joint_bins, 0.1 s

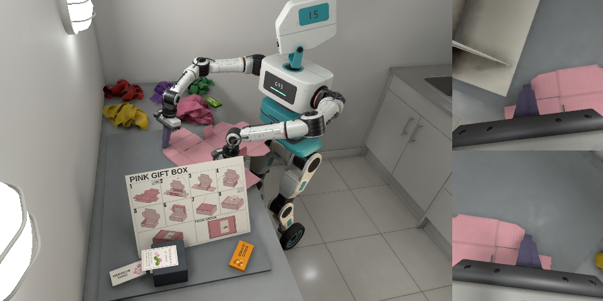R joints 90 31 -97 63 88 -74 26, 642 -241 906, 21 2 -98, 12 -99 0, 0. L joints 103 23 -118 76 98 -65 58, 598 154 906, 20 3 -98, 12 -99 0, 0. Torso joints 364. Base. Camera 1262 908 1932, -52 -58 -63, -78 63 6

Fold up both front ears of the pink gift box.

130 128 129 129 128 126 129 0 130 128 130 128 129 125 128 0 128 128 128 128
